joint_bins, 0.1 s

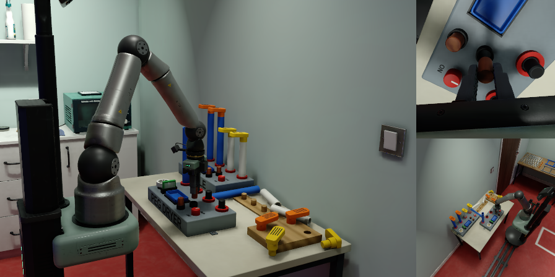R joints -46 28 -29 124 24 34 52, 426 149 127, 0 0 -100, 79 61 0, 21. Torso joints 518. Base. Camera -239 -1198 662, 46 86 -22, 89 -47 2

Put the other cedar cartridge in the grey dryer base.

128 128 128 128 128 128 128 39 128 128 128 128
